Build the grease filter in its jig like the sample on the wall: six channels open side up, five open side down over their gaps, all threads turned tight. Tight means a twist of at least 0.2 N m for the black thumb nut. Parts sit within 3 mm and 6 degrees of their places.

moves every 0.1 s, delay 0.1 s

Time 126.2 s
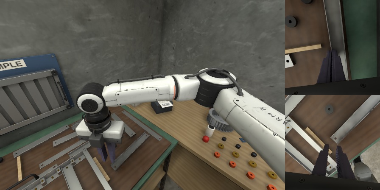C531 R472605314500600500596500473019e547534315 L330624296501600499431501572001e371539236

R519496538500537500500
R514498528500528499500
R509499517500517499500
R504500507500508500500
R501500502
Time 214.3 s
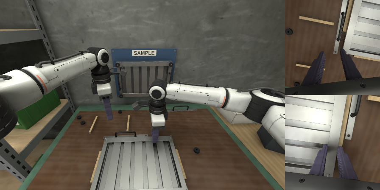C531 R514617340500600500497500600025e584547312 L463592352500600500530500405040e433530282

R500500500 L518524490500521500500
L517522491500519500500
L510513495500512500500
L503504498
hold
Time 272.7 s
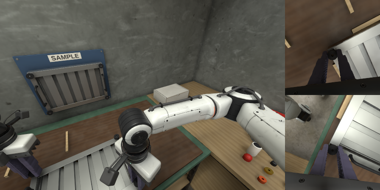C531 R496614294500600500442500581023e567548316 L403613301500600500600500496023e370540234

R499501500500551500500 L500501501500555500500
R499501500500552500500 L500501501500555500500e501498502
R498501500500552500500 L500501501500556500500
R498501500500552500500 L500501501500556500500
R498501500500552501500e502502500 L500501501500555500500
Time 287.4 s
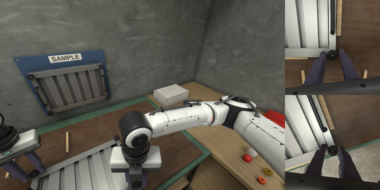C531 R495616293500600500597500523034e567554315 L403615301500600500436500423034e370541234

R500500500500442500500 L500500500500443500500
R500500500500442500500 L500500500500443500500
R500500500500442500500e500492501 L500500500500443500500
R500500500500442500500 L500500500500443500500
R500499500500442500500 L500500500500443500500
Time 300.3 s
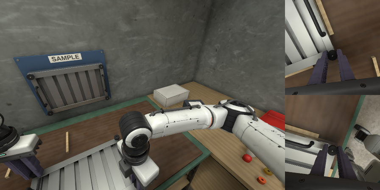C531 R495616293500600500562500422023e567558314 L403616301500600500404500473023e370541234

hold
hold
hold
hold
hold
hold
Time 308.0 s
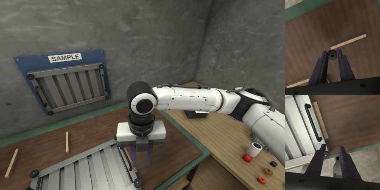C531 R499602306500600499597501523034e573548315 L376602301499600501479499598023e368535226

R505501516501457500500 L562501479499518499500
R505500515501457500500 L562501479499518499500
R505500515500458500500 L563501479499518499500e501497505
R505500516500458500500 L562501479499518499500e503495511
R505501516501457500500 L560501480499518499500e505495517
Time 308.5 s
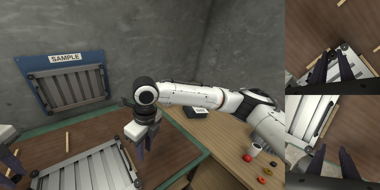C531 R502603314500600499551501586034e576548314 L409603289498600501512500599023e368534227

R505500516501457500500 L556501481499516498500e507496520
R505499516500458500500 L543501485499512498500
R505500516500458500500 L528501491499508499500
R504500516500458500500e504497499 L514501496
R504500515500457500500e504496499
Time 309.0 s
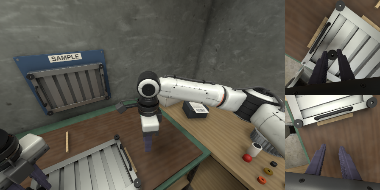C531 R505603322500600500481501598034e578548314 L429602283499600500532500595023e371532234

R505500515501457500500e504497499
R505501516501458500500e502497500
R504500516500458500500
R505499516500457500500
R505499516500457501500
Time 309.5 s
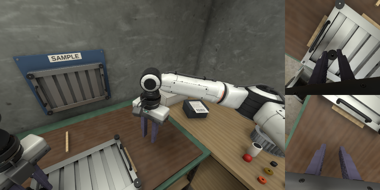C531 R507602331501600500416501555034e579546313 L429602283500600500531500595023e371532235

R505500515500458500500
R505500515500458500500
R504500516500458500500
R504500515500459500500e500497500
R504500514501462500500e501494500
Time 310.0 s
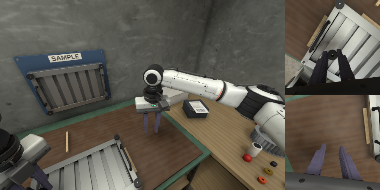C531 R510603340501600499404500471034e579546314 L429603283500600500531500595023e371532235

R504500510501472500500e501496500
R502500506500483500500
R501500503500491500500
R500500501
hold
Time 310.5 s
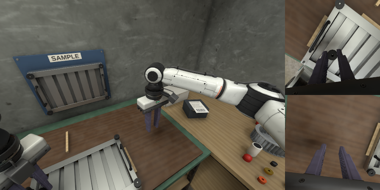C531 R511602343501600500418501443034e579544314 L429602283500600500531500595023e371532235

hold
B500500504
B500500517
B500500534
R498500500 L499500499 B500500550
B500500560
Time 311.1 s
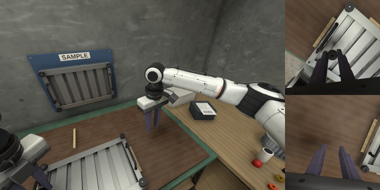C531 R511602343500600500418500443034e581544312 L429602283500600500531501595023e372532238

L499500499 B500500564
B500500562
B500500554
B500500541
B500500525
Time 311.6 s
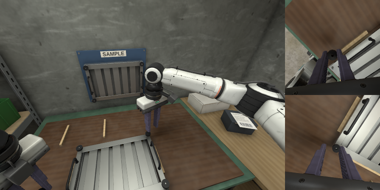C531 R511602343501600500418501443034e581544313 L429602282500600500531500595023e372532237

R501500500 L501500501
R502500500
hold
hold
L500500500
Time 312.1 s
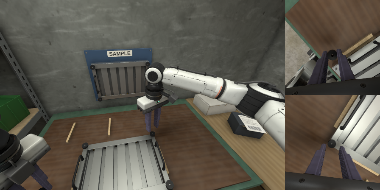C531 R511602343501600500418501443034e579544314 L429602283500600500531500595023e371532235

hold
R500500500
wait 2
L514500496
L529500492500501500500
L535500490
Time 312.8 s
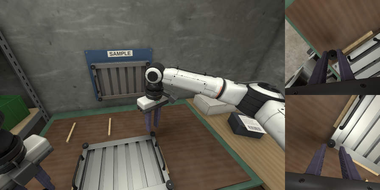C531 R511602343501600500418501443034e580544314 L433602281500600500532500595023e372532237

L532500490
L519501494
L506501498
hold
hold
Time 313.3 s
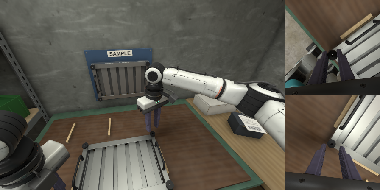C531 R511602343501600500418501443034e579544314 L444602278500600500532500595023e377530246

L503505499501501500500
L506512498
L507515497
L507515498
L505512499
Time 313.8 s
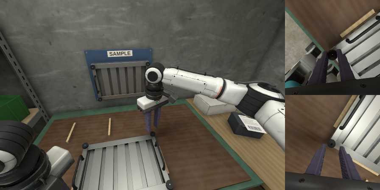C531 R511602343501600500418501443034e579544314 L447608277500600500533500594023e378533248

L502510499
L500510500
L500509500e499501500
L500507500
L500505500
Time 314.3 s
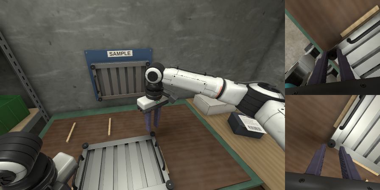C531 R511602343501600500418501443034e579544314 L447613277500600500533500594023e378535249

hold
hold
hold
R501504500500495500500
R501509500500489500500
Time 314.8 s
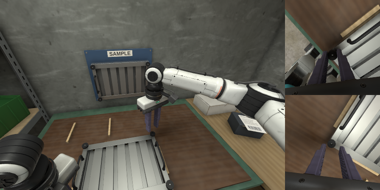C531 R511602343501600500418501443034e579544314 L447614277500600501533500594023e378535249

R502516500500484500500
R503521500500481500500
R502521500499485501500
R501516500500492501500
R500510500
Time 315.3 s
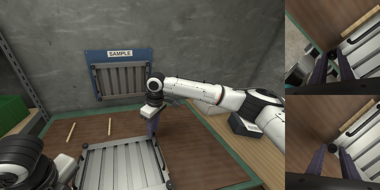C531 R512612343500600500437500422034e581549313 L447614277500600501533500594023e378535249

R500506500500500500466
R500503500
hold
hold
hold
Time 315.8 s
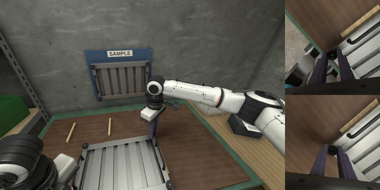C531 R512614343500600500437500422023e581550313 L447614277500600501533500594023e378535249

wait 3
R500500500500524500500 L499500500500523500500
R500500500500548500500 L499500500500546500500
R500500500500557500500e500500500 L499500500500553500500
R500500500500557500500 L499500500500553500500
R500500500500557500500 L499500500500554500500e500496499
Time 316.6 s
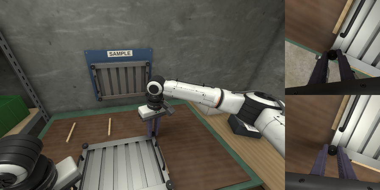C531 R512614343500600500402500479023e581551313 L447614277500600501583499556023e378536249

R500500500500558500500 L499500500500555500500
R500500500500558500500 L499500500500554500500
R500500500500557500500e500499500 L499500500500554500500
R500500500500557500500 L499500501500554500500
R500500500500558500500 L499500501500554500500
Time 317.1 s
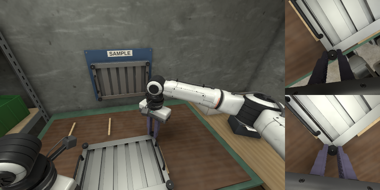C531 R512614343500600500436500576023e581552312 L447614277501600500591499458023e378536248

R500500500500558500500 L500500501500554500500e499497500
R500500500500558500500 L500500501500555500500
R500500500500557500500 L500500501500555500500
R500500500500557500500e499502500 L500500501500554499500
R500500500500558500500 L500500501500554499500
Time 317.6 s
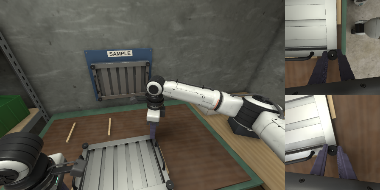C531 R512614343500600500528500596023e580554312 L447614277500600499521499402023e378535249

R500500500500558500500 L500500500500554500500e499498500
R500500500500557500500 L500500500501554500500
R500500500500557500500 L500500500500554500500
R500500500500558500500e500501500 L500500500500554500500e500499501
R500500500500558500500 L500500500501554499500
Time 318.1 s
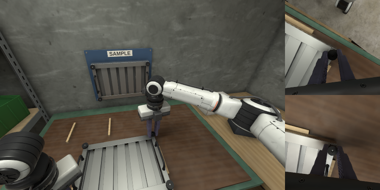C531 R512614343500600500600500509023e580556312 L447614277500600499421499439023e378535249

R500500500500558500500 L500500500500555499500
R500500500500558500500 L500500500500555500500e501499501
R500500500500557500500 L500500500500554500500
R500500500500557500500 L500500500500554500500
R500500500500558500500e500503499 L500500500500554500500e500499500
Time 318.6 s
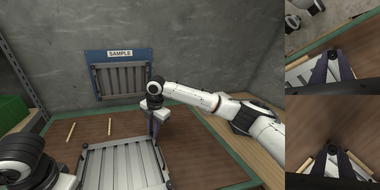C531 R512614343500600500563500422023e579558312 L447614277499600500404500527023e378535250

R500500500500554500511 L500500500500551500511
R500500500500533500500 L500500500500532500500
R500500500500511500500
R500500500500502500500
R500500500500496500500 L500500500500496500500
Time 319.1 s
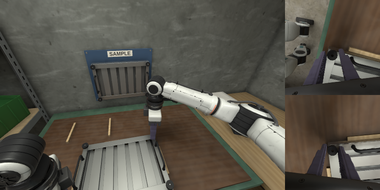C531 R512614343500600500494500400034e579560311 L447614277499600500443500582034e379535250

R500500500500476500500 L500500500500476500500
R500499500500455500500 L500500500500454500500e500498500
R500499500500445500500 L500500500500444500500
R500500500500443500500e502493501 L500500500500443500500
R500501500500444500500 L499500500500443500500
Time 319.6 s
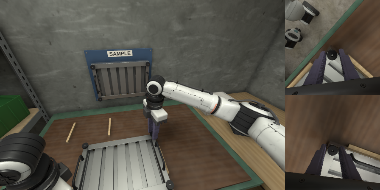C531 R512614343500600500549500413034e579559312 L447614277499600500408500538034e379535250

R500500500500444500500 L499500500500443500500e498500498
R500500500500443500500 L500500499500442500500
R500500500500443500500 L500500500500442500500e501498500
R500500500500444499500 L500500500500443500500
R500500500500444500500 L500500500500443500500
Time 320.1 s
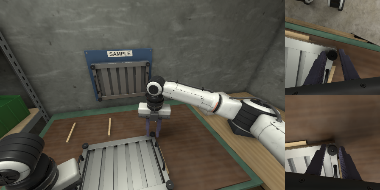C531 R512614343500600500600500501034e580556312 L447614277500600499423500436034e378535249

R500500500500444500500e501494501 L500500499500443500500
R500500500500444500500 L500500500500443500500e501497500
R500499500500443500500 L500500500500443500500
R500500500500443500500 L501500500499442500500
R500501500500444499500 L500500500499442500500
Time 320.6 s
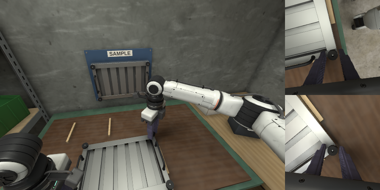C531 R512614343500600500538500593034e581553312 L447614277501600500531500405034e378535249

R500500500500444499500 L500500500500443500500
R500499500500444500500e501495500 L500500500500443500500e500498499
R500500500500444500500 L500500500500443500500
R500500500500443500500 L501500500500443500500
R500500500500443500500 L500500500500443500500e501500501
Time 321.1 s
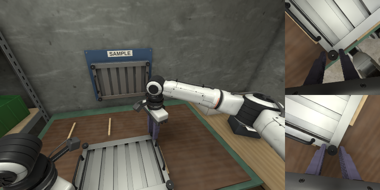C531 R512614343500600500437500578034e581552313 L447614277501600500599499484034e378536248

R500500500500444500500 L500500500500442500500
R500500500500444500500 L500500500500442500500
R500500500500443500500e501494500 L500500500500443499500e501499499
R500500500500447500466 L500500500500447500466
R500500500500467500500 L500500500500467500500
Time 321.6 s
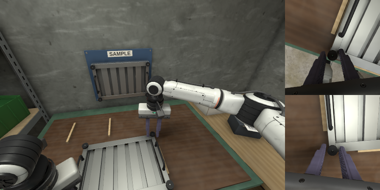C531 R512614343500600500400500492034e581550313 L447614277500600501569499573034e378536249

L500500500500488500500
hold
hold
hold
hold
hold
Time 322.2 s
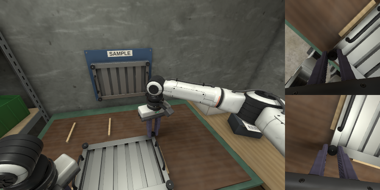C531 R512614343500600500407500464025e581550313 L447614277500600501544499590025e378536249

R500500500500524500500 L500500500500524500500
R500500500500547500500 L500500500500548500500
R500500500500555500500 L500500500500557500500e499499499
R500500500500556500500 L500500500500557500500
R500500500500557500500 L500500500500557500500
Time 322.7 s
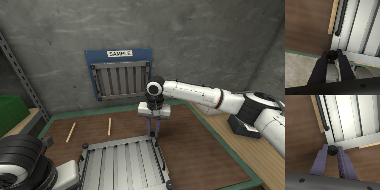C531 R512614343500600500404500529025e581551313 L447614277500600501591499542025e378536249

R500500500500557500500e500501500 L500500500500558500500e499498499
R500500500500556500500 L500500500500558500500
R500500500500556500500 L500500500500557500500
R500500500500557500500 L500500500500557500500
R500500500500557500500 L500500500500557500500e501498501
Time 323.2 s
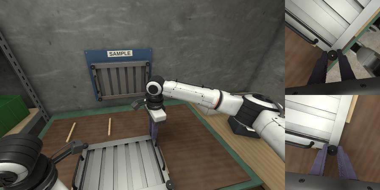C531 R512614343500600500480500598025e580552313 L447614277501600500579499439025e378536248

R500500500501556500500 L500500500500558500500
R500500500501556500500e500501500 L500500500500558500500
R500500500500556500500 L499500500500557500500
R500500500500557500500 L499500500500557500500e500498500
R500500500500557500500 L499500500500557500500
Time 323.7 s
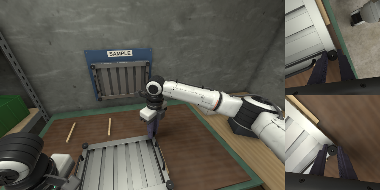C531 R512614343500600500576500565025e580554312 L447614277501600499483499401025e378536249

R500500500500556500500 L499500500500558500500
R500500500500556500500e500502500 L499500500500558500500e499499501
R500500500500557500500 L499500500500557500500
R500500500500557500500 L499500500500557500500
R500500500500556500500 L499500500500557500500e500498500
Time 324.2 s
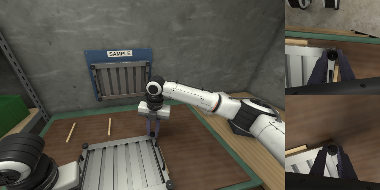C531 R512614343500600500589500454025e580557312 L447614277500600499402500479025e378536249

R500500500500556500500 L499500500500558500500
R500500500500556500500e499502500 L500500500500558500500
R500500500500557500500 L500500500500557499500
R500500500500553500510 L500500500500553499510
R500500500500533500509 L500500500500533500509e500499500
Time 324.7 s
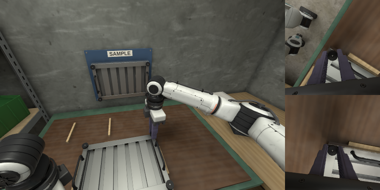C531 R512614343500600500505500400025e579560312 L447614277500600500434500576025e378536249

L500500500500512500500
hold
hold
hold
R500500500500496500500 L500500500500496500500
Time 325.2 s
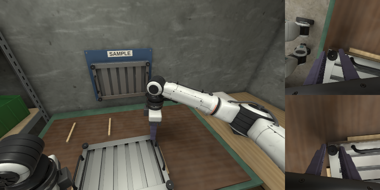C531 R512614343500600500495500400034e579560311 L447614277500600500443500582034e378535249

R500500500500476500500 L500500500500476500500
R500500500500455500500 L500500500500454500500e500499500
R500500500500446500500 L500500500500444500500
R500500500500444500500e501494501 L500500500500443500500
R500500500500443500500 L500500500500443500500
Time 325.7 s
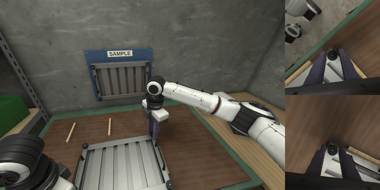C531 R512614343500600500566500425034e580558312 L447614277500600500401500517034e378536249

R500500500500444500500 L500500500500443500500e499498499
R500500500500444500500 L500500500500443500500
R500500500500443500500e501493501 L500500500500442500500
R500500500500443500500 L500500500499442500500
R500500500500444500500 L500500500499443500500
